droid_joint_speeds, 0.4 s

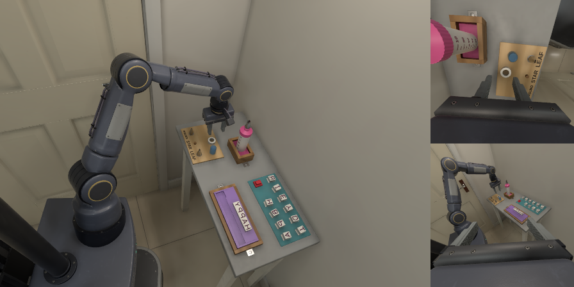R joints 4 -12 -6 98 42 88 100, 345 -179 395, 21 86 -46, 94 -31 -14, 110. L joints 34 26 9 80 -24 64 87, 465 481 94, 4 2 -100, -96 -27 -4, 46. Torso joints 434. Base. Camera 307 -240 944, 14 60 -79, 99 -8 11

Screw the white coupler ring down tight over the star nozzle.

[0.00, 0.00, 0.00, 0.00, 0.00, 0.00, 0.00, 0.00, 0.01, 0.09, -0.09, 0.03, 0.04, -0.06, 0.25, 0.58, 0.000, 0.000, 0.000, 0.000]
